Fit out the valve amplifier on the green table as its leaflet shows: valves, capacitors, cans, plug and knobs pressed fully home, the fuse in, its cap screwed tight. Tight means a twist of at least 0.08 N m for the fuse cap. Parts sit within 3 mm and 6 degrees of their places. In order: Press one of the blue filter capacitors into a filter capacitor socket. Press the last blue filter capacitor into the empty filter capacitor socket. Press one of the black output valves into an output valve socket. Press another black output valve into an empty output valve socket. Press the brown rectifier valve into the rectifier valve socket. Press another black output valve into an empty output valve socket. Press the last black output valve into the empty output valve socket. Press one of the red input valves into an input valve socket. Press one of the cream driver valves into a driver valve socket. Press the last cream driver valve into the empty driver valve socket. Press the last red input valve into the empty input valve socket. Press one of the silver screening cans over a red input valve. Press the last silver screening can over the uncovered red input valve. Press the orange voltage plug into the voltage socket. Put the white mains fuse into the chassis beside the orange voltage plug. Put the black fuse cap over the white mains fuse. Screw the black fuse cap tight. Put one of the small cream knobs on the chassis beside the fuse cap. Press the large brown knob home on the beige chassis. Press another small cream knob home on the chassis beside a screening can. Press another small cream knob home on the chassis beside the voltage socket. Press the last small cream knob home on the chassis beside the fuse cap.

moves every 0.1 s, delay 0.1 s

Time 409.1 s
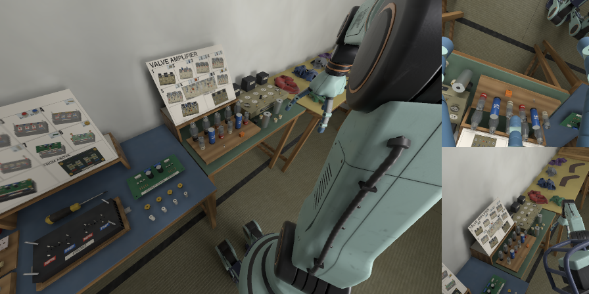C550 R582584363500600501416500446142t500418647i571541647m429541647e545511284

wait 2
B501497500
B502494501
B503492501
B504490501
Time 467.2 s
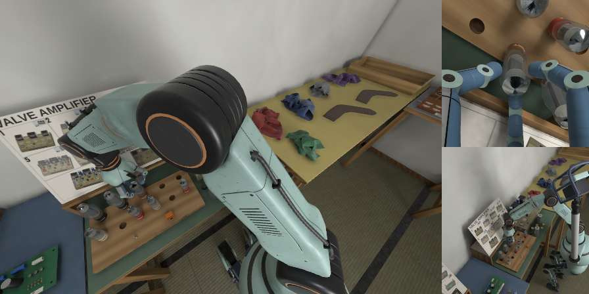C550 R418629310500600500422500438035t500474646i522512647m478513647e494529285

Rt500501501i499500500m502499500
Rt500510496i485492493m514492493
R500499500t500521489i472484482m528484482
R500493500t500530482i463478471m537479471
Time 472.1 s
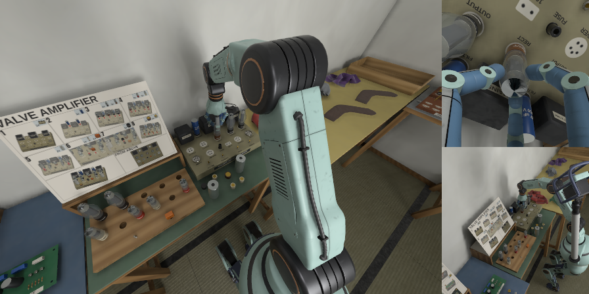C549 R494621388500600502421501439028t500477645i518511645m481511645e523528311

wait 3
R501500500
R501499500
R500499500
hold
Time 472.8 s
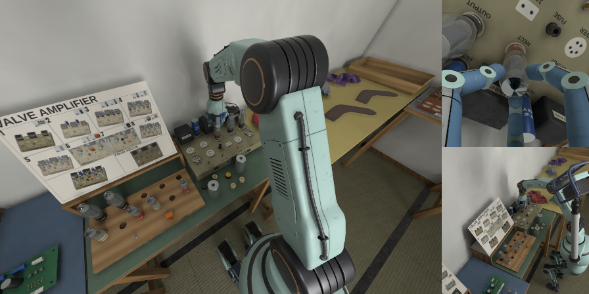C550 R494621387500600501421501439028t500477645i518511645m481511645e523528310

hold
Rt500515494i481489490m519489490
Rt500501500i499500500m501500500
Rt500498500i502501500m498501500
Rt500496500i503502500m497502500
Rt500493500i507504500m494504500
Rt500492500i508504500m492504500
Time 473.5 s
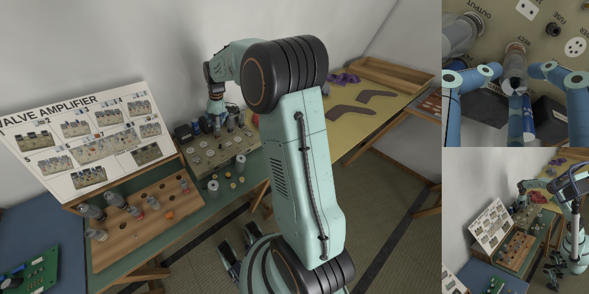C550 R494620387500600501421501439035t500474646i521513646m478513646e523528310

Rt500495501m494503501
Ri503501501
R500499500
R500497500
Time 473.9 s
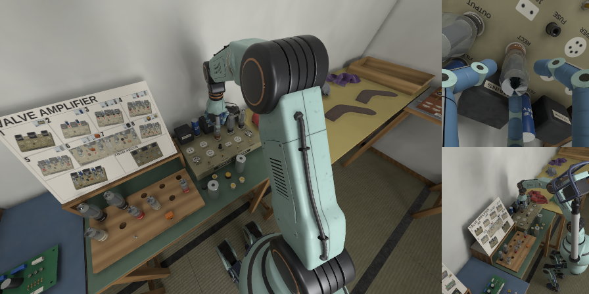C550 R494620387500600501421501439050t500467646i528517646m472516647e523528310

R500493500
R500487500
R498479498
R493471493
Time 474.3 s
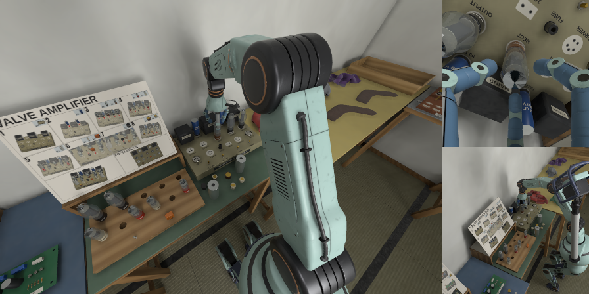C550 R494616387500600501421501439049t500467647i528516647m471516647e524527310

R484470485
R474474475
R466480468499502500500
R463485465499503500500
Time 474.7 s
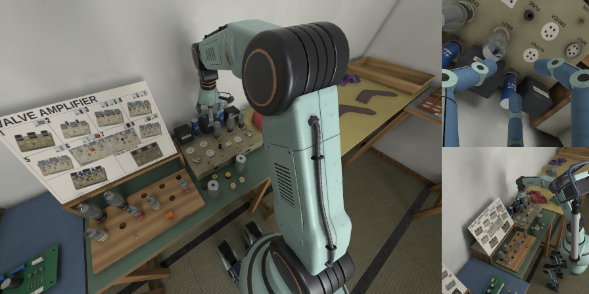C550 R485604379500600501421501439049t500467647i528516647m471516647e523523303

R461489464500503500500
R462492464500504500500
R462495464499504500500
R461496464499505501500
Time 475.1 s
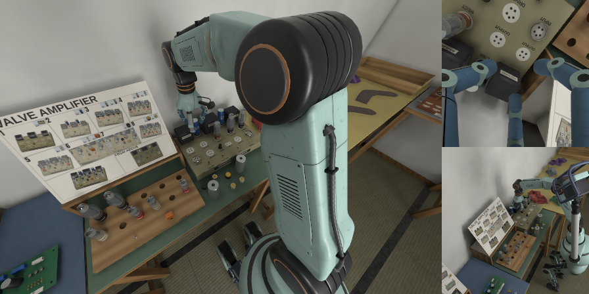C550 R469600363501600501417501444049t500467647i528516647m471516647e521519295

R460497464499506501500
R462498464499506500500
R462500464500505500500
R461501464500505501500
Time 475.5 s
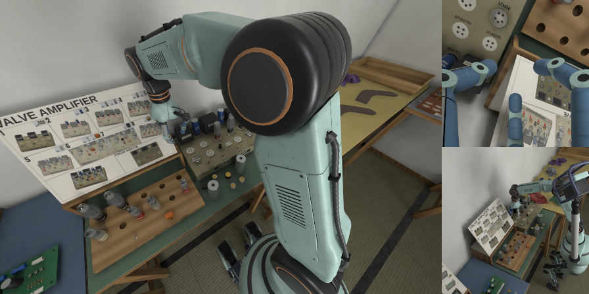C550 R452599347501600501413501451049t500467647i528516647m471516647e517519291

R461502464499506501500
R462503464499506500500
R462505465500505500500
R461506465500505501500
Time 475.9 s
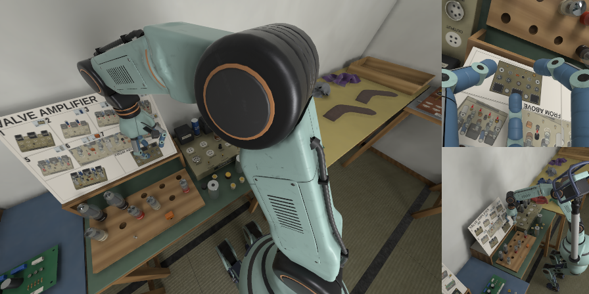C550 R436600331501600500409501459049t500467647i528516647m471516647e510520288

R462507464499505501500
R462508464499504501500
R462511465500504501500
R462514465500503500500
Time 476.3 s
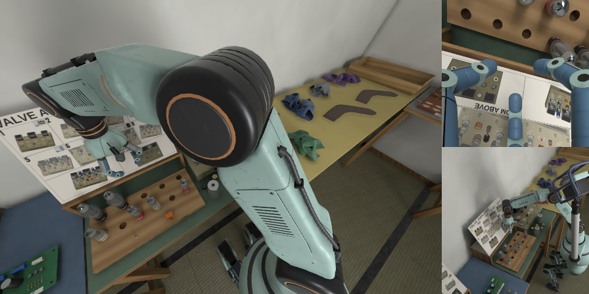C550 R419603315500600500406500465049t500467647i528516647m471516647e500524285

R465518466499502500500
R469522471
R477522479
R487520488500500501500
